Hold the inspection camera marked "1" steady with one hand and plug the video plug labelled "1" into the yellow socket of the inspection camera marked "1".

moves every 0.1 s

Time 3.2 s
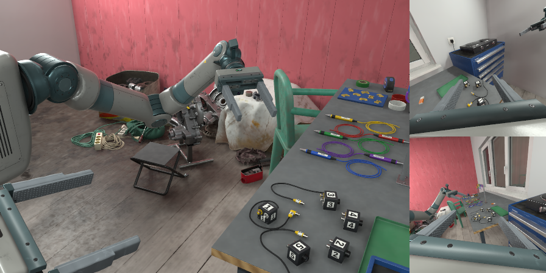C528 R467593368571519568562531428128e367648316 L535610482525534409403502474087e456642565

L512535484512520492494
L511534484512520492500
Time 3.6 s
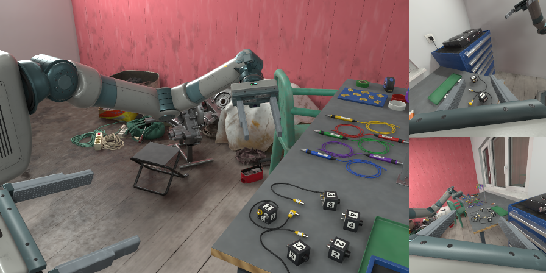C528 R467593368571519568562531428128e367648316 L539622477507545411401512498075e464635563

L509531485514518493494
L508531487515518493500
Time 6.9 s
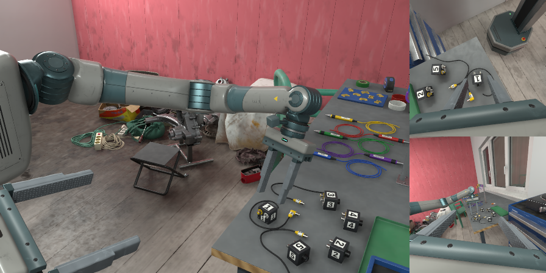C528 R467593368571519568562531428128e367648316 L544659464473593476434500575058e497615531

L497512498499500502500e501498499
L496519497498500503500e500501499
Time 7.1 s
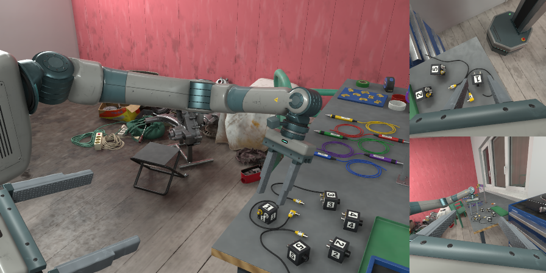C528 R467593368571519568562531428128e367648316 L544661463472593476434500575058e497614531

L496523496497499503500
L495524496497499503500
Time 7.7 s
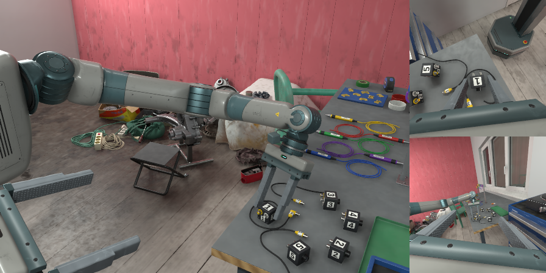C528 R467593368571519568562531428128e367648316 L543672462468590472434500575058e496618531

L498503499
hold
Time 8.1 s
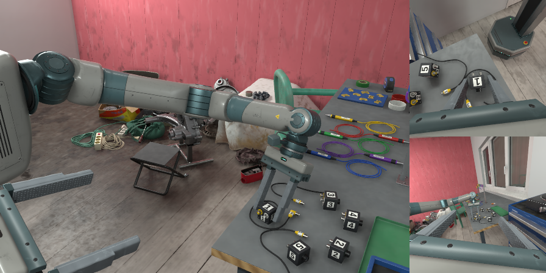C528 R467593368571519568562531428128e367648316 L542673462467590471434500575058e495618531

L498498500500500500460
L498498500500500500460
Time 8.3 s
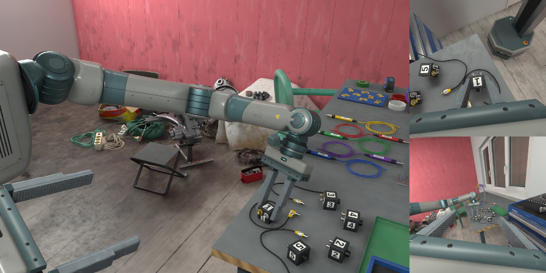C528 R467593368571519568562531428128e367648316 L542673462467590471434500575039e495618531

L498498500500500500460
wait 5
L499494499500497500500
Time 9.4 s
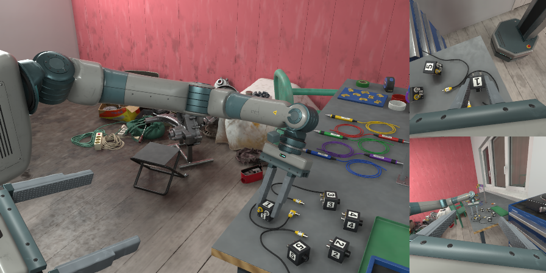C528 R467593368571519568562531428128e367648316 L542670461470590468426499568039e494617534

L494489494500477500500
L493491492500475500500
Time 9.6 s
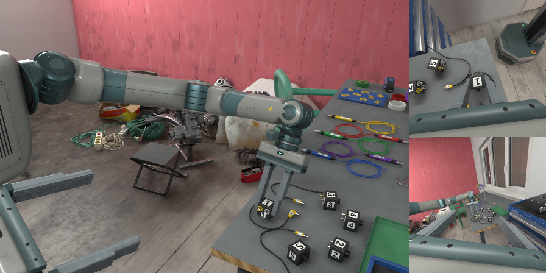C528 R467593368571519568562531428128e367648316 L542668460474590465419499558039e493617538

L492494491499475500500
L492495490499475500500
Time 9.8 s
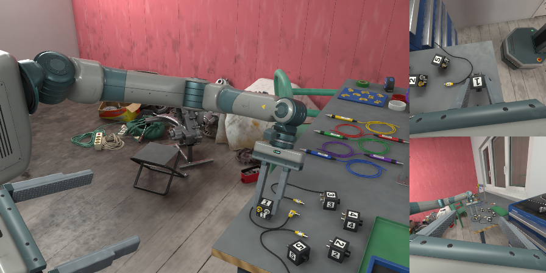C528 R467593368571519568562531428128e367648316 L541667459480590462411499546039e491616541

L491497491499475500500
L492498491499474500500
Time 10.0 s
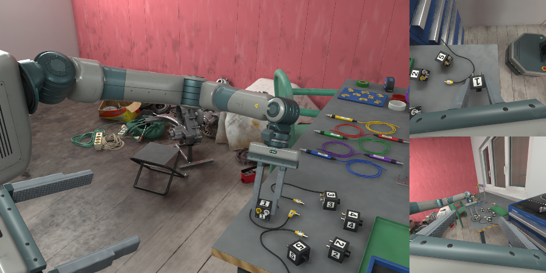C528 R467593368571519568562531428128e367648316 L539667457485590459406500533039e489616545

L492498491500474500500
L492498492500475500500
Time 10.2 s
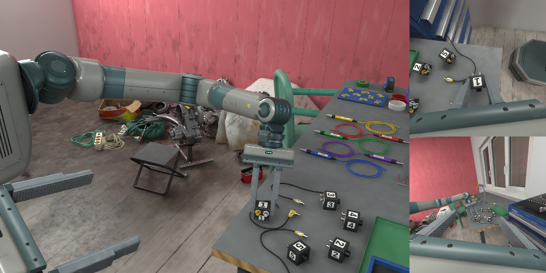C528 R467593368571519568562531428128e367648316 L538667456492590457402500519039e488615548

L492498492500475500500
L493498492499475500500
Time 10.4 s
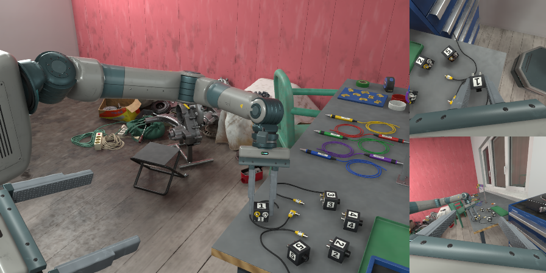C528 R467593368571519568562531428128e367648316 L537667455498590457400500505039e486614550

L493498492499474500500
L493498493499474500500
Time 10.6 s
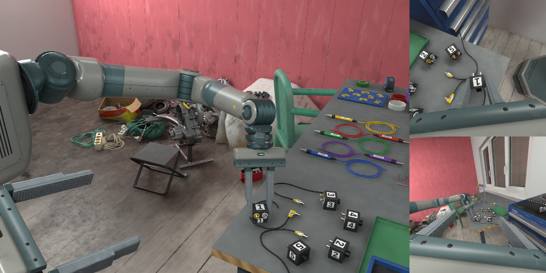C528 R467593368571519568562531428128e367648316 L537667454504590457400500490039e485613552

L493498493500475500500
L493499493500475500500
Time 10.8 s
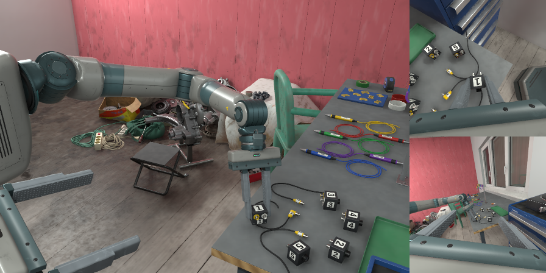C528 R467593368571519568562531428128e367648316 L536667452510590458403500476039e484613553

L493499493500475500500
L493499493499474500500
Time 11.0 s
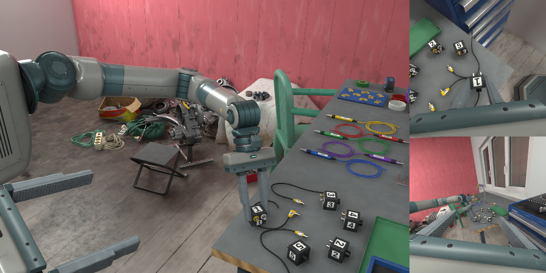C528 R467593368571519568562531428128e367648316 L535667451516590460407500463039e484613554

L493498493499474500500
L493498493500474500500
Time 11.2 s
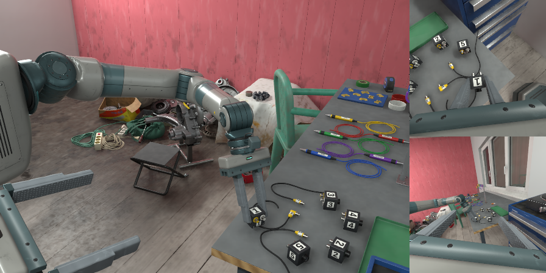C528 R467593368571519568562531428128e367648316 L534667450522590462414499450039e484614553

L493498493500475500500
L493498493500475500500
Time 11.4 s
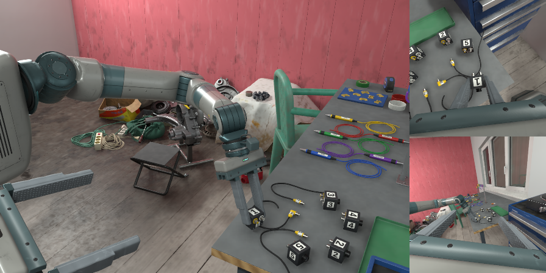C528 R467593368571519568562531428128e367648316 L533667449526590466422499438039e485616551

L493498494500475500500
L493499494500474500500
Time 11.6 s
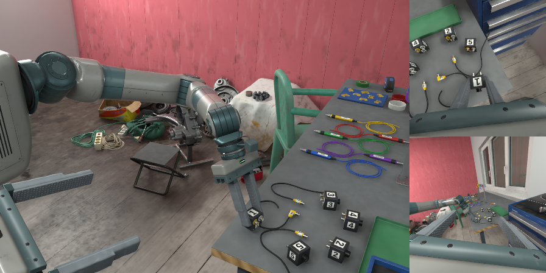C528 R467593368571519568562531428128e367648316 L532667448531590469431499428039e486618549

L493499494500474499500
L493499493500474499500
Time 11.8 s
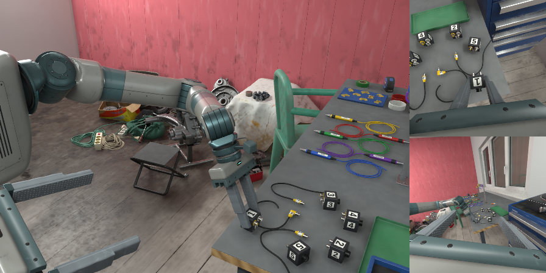C528 R467593368571519568562531428128e367648316 L531667447535590474442499418039e487621546

L493499493501474499500
L493498493500474500500
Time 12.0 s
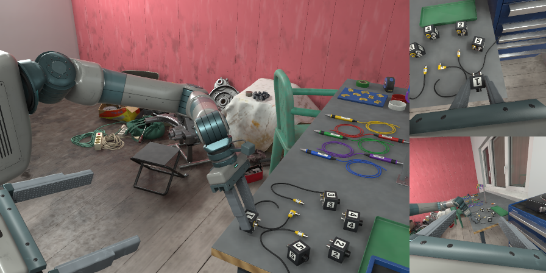C528 R467593368571519568562531428128e367648316 L530667446539590480455499411039e488624541

L493498493500474500500
L492498494500475500500
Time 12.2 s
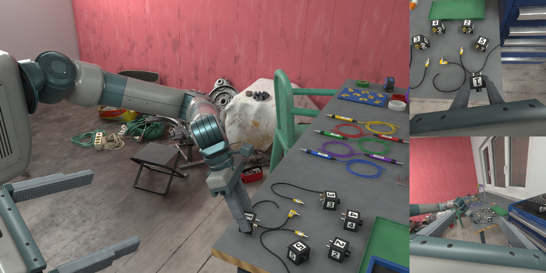C528 R467593368571519568562531428128e367648316 L529667445541590485468499405039e490627536

L491499493501475500500e511511465
L491499493501475500500e514501466
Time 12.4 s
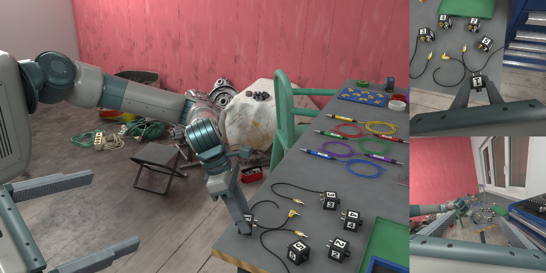C528 R467593368571519568562531428128e367648316 L528667444543590491482499402039e491629531

L492498493501474500500e516492467
L492498493500474500500e516487469
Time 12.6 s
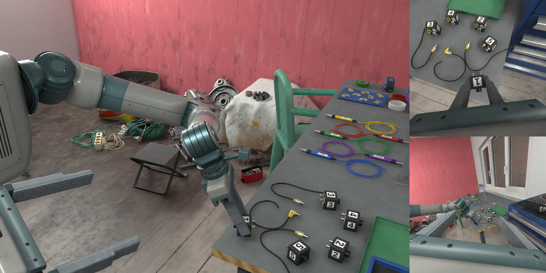C528 R467593368571519568562531428128e367648316 L527667443543590498496500400039e493628526

L491498492500474500500e516485469
L491500492500475500500e515485469
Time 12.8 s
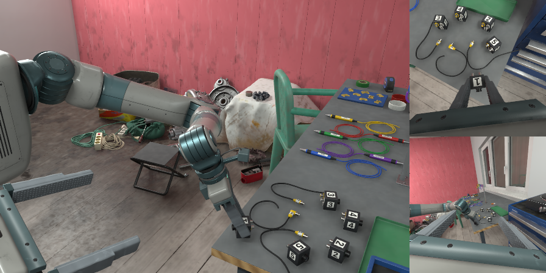C528 R467593368571519568562531428128e367648316 L526667442543590504511500401039e496626521

L490501492500475500500e514485469
L491503493500475500500e512487469
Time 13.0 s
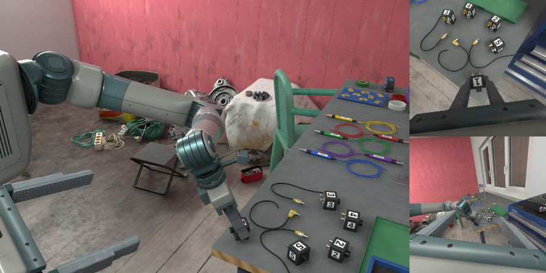C528 R467593368571519568562531428128e367648316 L524668440542590510524500403039e498624516

L491504493500475499500e511487471
L493506495500478500500e509488475
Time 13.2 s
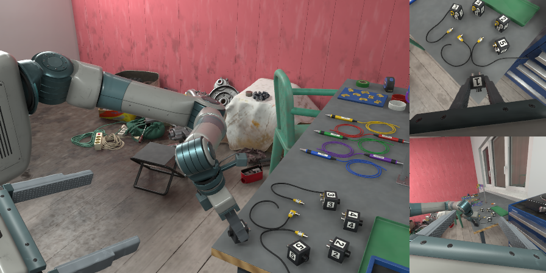C528 R467593368571519568562531428128e367648316 L523668439540590516538500407039e500622512

L494507496500481500500e507490479
L496509498500487500500e504494486
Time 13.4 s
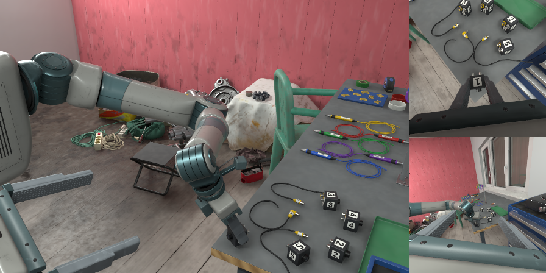C528 R467593368571519568562531428128e367648316 L522670438538590521548500412039e501620508

L497509499500492500500e503495491
L498507500500496500500e501498495
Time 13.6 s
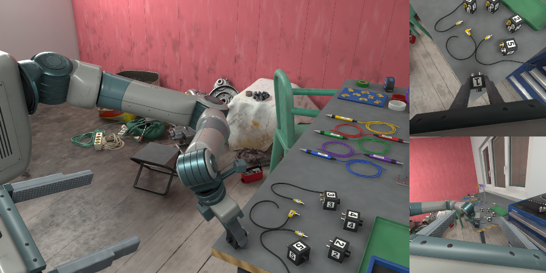C528 R467593368571519568562531428128e367648316 L522671438537590523553500415039e502619507

Le501498497
hold
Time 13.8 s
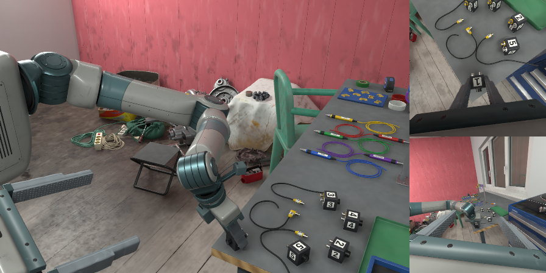C528 R467593368571519568562531428128e367648316 L522672438536590524554500416039e502619507

hold
hold
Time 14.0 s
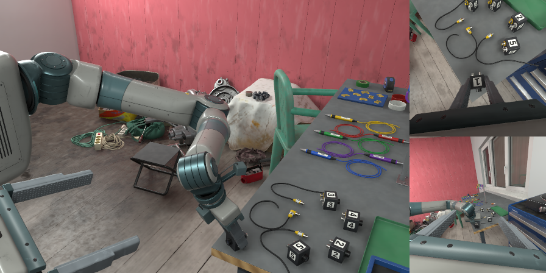C528 R467593368571519568562531428128e367648316 L522673438536590524555500416039e502618507

L499499500500499500515
hold
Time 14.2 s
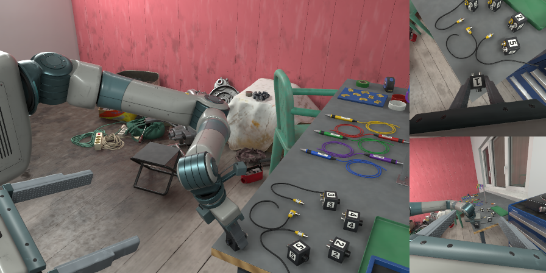C528 R467593368571519568562531428128e367648316 L522673438536590524555500416053e502618507

hold
hold
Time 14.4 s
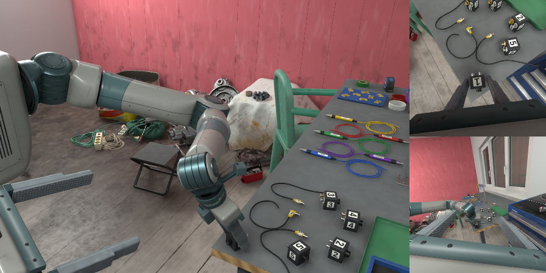C528 R467593368571519568562531428128e367648316 L522673438536590524555500417054e502618506

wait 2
R505507509497500502500 L497489499e503491498
R512515518494500504500 L496478498500501499497e507477498
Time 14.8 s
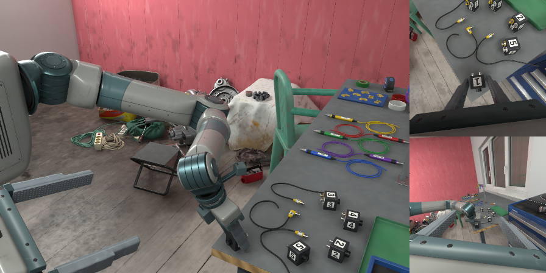C528 R467594368571519568561531428128e368648316 L522672438536590524555500417054e502618506

R521525530491499506500 L499467498500504499500e510462500
R527531538488499508493 L504464499500509499497e509457504
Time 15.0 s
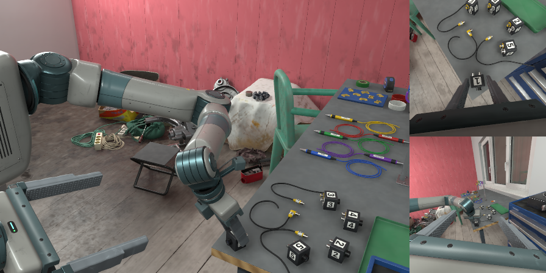C528 R470597372570524568561530426128e371647317 L521668437537590524554500416051e504613506

R530535543487499509500 L513472502500514499500e506458513
R532535546486500510489 L522483506500519499497e502464524
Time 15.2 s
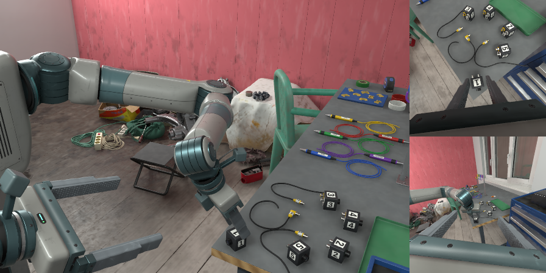C528 R475603379568532566560528425121e376645319 L523662437539590521548499412048e505605508

R533535547485500510500 L527492508500522499500e499473529
R533534548485500510490 L528496509500524499497
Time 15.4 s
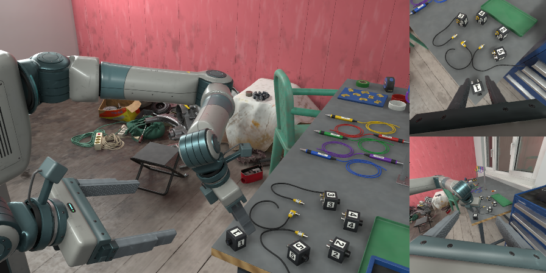C528 R481609386565541563559525423110e383643322 L527661439542589517538499407045e505600512

R533534547485500510500 L527498508499524499500
R532534547486500510489 L526498507499524498500
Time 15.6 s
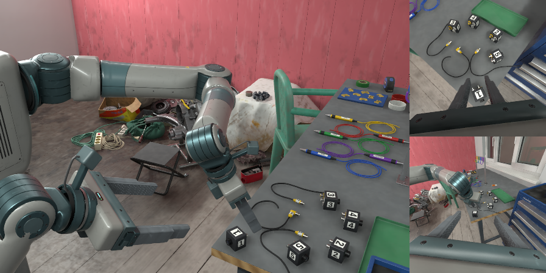C528 R486615394563550560558522421100e390640326 L532661440544589511525499403042e504598518

R532534546486500510500 L524498507499524498500
R531534546486499510489 L524498507500524498495
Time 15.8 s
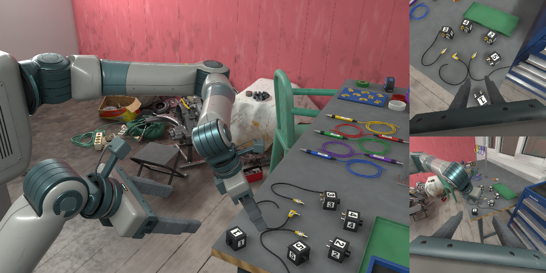C528 R492620402559558556557519420089e398637330 L536661441546589504512499401042e503598523

R531535545485499510500 L524498507500524498500
R531536544485500510489 L524498507500524498497
